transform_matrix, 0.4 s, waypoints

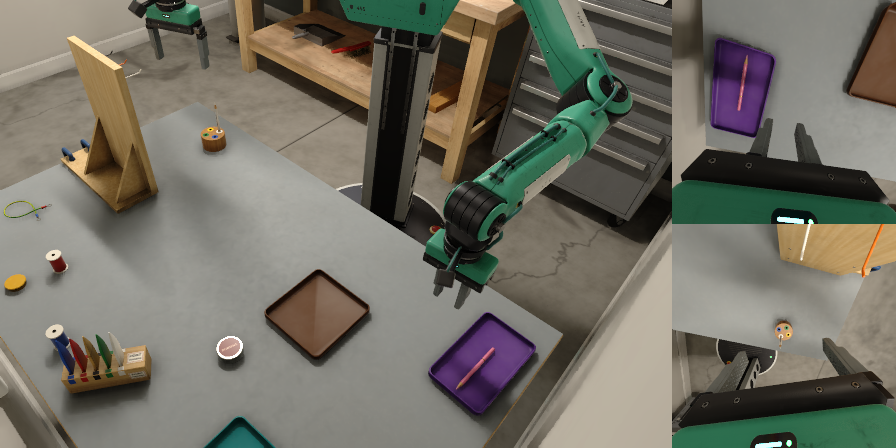R 391 -426 1060, 0 0 -100, 0 -100 0, 110. L 714 291 899, 0 1 -100, -34 -94 0, 33. Base. Camera 1304 264 1618, -67 -22 -71, -34 94 3
right matrix: 1.000 0.001 -0.003 0.391 0.001 -1.000 0.001 -0.426 -0.003 -0.001 -1.000 1.060; gripper: 0.110
left matrix: 0.941 -0.340 -0.003 0.714 -0.340 -0.941 0.006 0.291 -0.005 -0.005 -1.000 0.899; gripper: 0.033
base: 0.000 0.000 0.000

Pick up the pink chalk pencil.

right matrix: 1.000 0.001 -0.001 0.390 0.001 -1.000 0.001 -0.425 -0.001 -0.001 -1.000 1.060
left matrix: 0.904 -0.427 0.002 0.751 -0.427 -0.904 0.003 0.379 0.000 -0.003 -1.000 0.849
